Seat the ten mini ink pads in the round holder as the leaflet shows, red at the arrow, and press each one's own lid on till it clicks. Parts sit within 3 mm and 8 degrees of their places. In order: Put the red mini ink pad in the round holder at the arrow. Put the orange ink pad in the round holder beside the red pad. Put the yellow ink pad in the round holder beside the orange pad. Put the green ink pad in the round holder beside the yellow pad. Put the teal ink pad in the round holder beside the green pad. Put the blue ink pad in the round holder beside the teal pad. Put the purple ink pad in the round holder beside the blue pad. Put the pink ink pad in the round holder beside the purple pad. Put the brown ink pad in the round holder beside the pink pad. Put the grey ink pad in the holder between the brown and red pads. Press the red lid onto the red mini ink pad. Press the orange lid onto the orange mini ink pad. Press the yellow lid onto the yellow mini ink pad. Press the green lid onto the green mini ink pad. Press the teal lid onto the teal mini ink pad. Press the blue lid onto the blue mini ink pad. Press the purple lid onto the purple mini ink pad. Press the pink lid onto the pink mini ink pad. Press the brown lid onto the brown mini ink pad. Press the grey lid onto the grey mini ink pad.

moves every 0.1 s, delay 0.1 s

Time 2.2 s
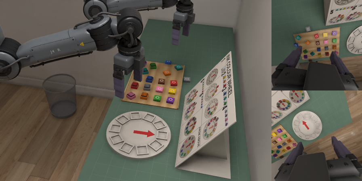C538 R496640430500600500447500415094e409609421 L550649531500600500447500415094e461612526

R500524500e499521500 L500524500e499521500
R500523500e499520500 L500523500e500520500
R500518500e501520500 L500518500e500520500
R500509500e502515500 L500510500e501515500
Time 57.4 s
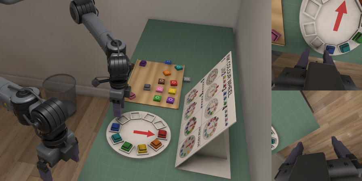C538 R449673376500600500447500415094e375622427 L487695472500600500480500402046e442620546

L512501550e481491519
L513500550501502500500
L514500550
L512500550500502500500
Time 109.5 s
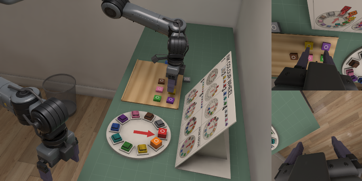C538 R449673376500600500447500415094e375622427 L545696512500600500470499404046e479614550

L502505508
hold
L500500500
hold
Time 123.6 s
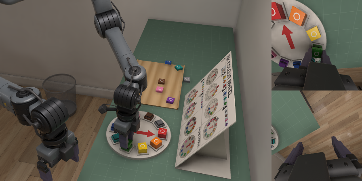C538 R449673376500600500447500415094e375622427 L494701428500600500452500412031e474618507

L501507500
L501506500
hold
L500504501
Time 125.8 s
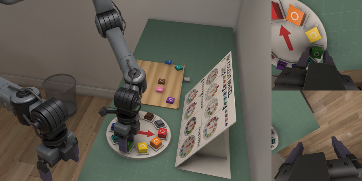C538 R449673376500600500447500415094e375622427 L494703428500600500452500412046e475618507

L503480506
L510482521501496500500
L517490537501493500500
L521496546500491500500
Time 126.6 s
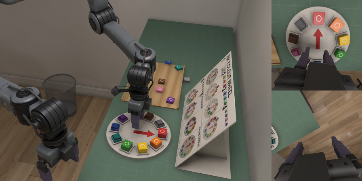C538 R449673376500600500447500415094e375622427 L507695455500600499469499405046e466622527

L523501548501492500500
L523500547500492500500
L523500548500491500500
L523501548501491500500
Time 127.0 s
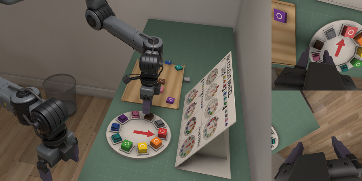C538 R449673376500600500447500415094e375622427 L517695476500600500481500402046e462622536

L523500547501491500500e502497516
L523499547500491500500
L523500548500492500500
L522501548500491500500
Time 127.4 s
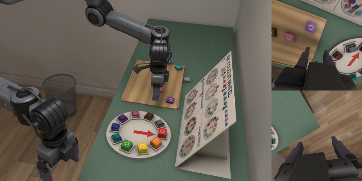C538 R449673376500600500447500415094e375622427 L527695498500600500495500400046e463620543

L523500548500491500500
L523500548501491500500
L523500547501492500500
L523500547500492500500
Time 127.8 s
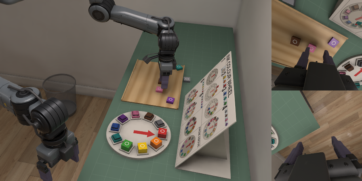C538 R449673376500600500447500415094e375622427 L536695519500600500509500400046e467618549

L523499548500491500500
L523499548500491500500
L523500547500491499500
L523500547501491499500
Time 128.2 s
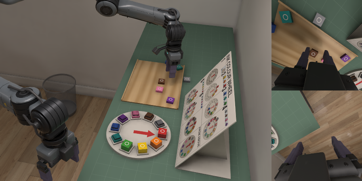C538 R449673376500600500447500415094e375622427 L546695540500600500522500402046e473613556

L522500547501492500500
L521501544500492500500
L518503538500491500500
L513505528500492500500
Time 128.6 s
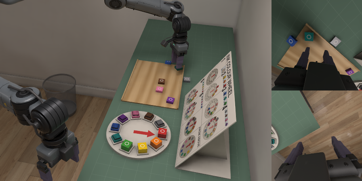C538 R449673376500600500447500415094e375622427 L556696560500600500534500406046e482608562

L509506518500495499500
L504505509501497499500
L501502502501499500500
hold
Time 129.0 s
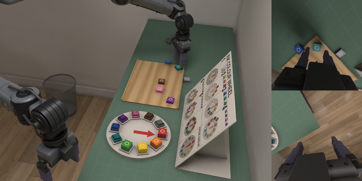C538 R449673376500600500447500415094e375622427 L559698567500600500541500409046e485606562

hold
L500511500
L500521499
L500520498
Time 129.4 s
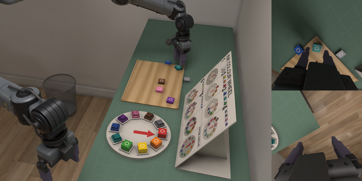C538 R449673376500600500447500415094e375622427 L559701567500600500541500409046e487606561

L501514499
L501507500
hold
hold
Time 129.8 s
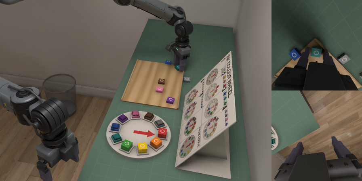C538 R449673376500600500447500415094e375622427 L559706567500600500541500409046e488605560

L499500500500500500474
hold
hold
hold
hold
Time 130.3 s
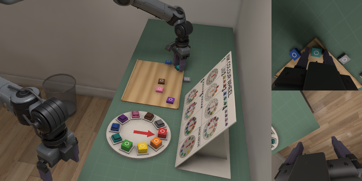C538 R449673376500600500447500415094e375622427 L559706567500600500541500409042e488605560

hold
hold
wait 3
L500489500
L499478498
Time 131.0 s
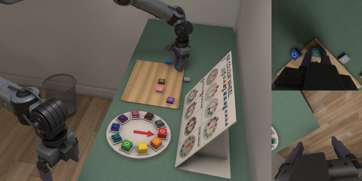C538 R449673376500600500447500415094e375622427 L559706567500600500541500409031e487606561

L492474487
L484475473
L477483463
L474492458
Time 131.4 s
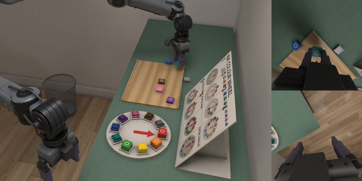C538 R449673376500600500447500415094e375622427 L555694559501600500541500409031e477611559

L473498455500499501500e476515483
L472500454
L473500453
L473501454
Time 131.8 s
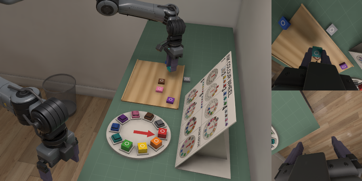C538 R449673376500600500447500415094e375622427 L543693539500600501542501409031e467617551

L473501454499500500500
L473500455
L473500455
L473500455
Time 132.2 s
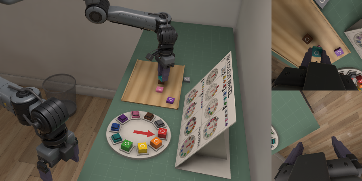C538 R449673376500600500447500415094e375622427 L531693519500600500542500409031e456621542

L473501455500499500500
L473501455
L473500455
L473500455e495500498
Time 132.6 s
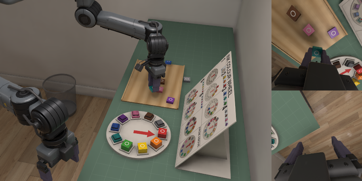C538 R449673376500600500447500415094e375622427 L519693499500600500543500409031e449622538

L473500455e500500498
L474500455
L473500455
L473500455
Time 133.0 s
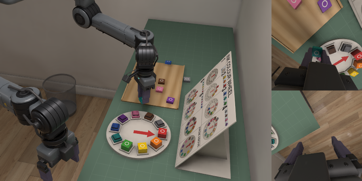C538 R449673376500600500447500415094e375622427 L508694478500600500542500409031e450622536

L473500455
L473500455
L473500454
L474501456
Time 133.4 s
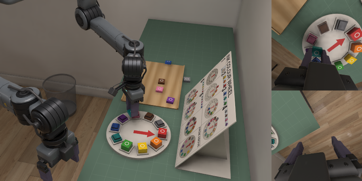C538 R449673376500600500447500415094e375622427 L496694458500600500542500409031e454623531

L476502459500499500500
L479503464e513500478
L484506474e512499483
L490507484
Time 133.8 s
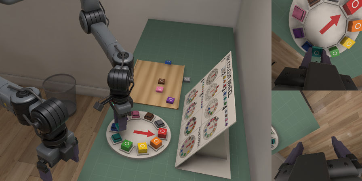C538 R449673376500600500447500415094e375622427 L486695441500600501543500410031e459623522

L495505493
hold
hold
hold
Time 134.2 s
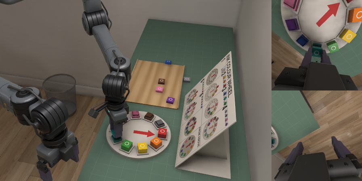C538 R449673376500600500447500415094e375622427 L484696438500600500543500410031e460622520

hold
L500505500
L500510500
L500509500
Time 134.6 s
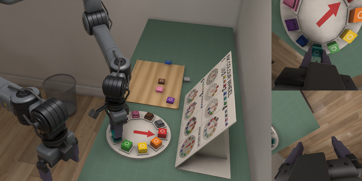C538 R449673376500600500447500415094e375622427 L484699438500600500543500410031e461622520

L500507500
L500507500
L500507500
hold
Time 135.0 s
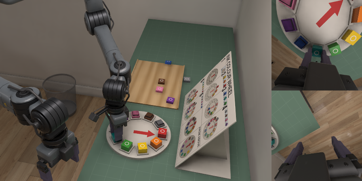C538 R449673376500600500447500415094e375622427 L484701438500600500543500410031e462622520

hold
L500500500
L500496500
L500496500
hold
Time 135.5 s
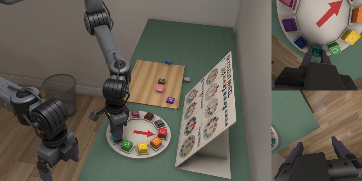C538 R449673376500600500447500415094e375622427 L484700438500600500543500410031e462622520

L500499500
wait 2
L500503500500500500515
L500506500
hold
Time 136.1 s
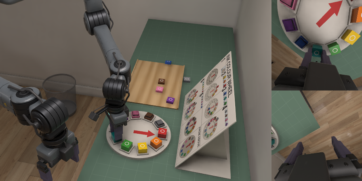C538 R449673376500600500447500415094e375622427 L484701438500600500543500410031e462622520

L500502500
hold
hold
hold
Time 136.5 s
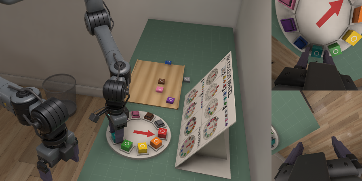C538 R449673376500600500447500415094e375622427 L484702438500600500543500410046e463622520

hold
L501490503
L504482509
L510485524499497501500
L517492539498493502500
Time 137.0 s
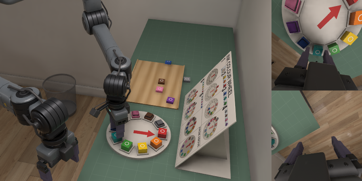C538 R449673376500600500447500415094e375622427 L486696443499600499545500411046e458623524

L521497548498491502500e479500529
L522499550498492502500e480498525
L523500550498492502500e478498520
L522500549498491502500
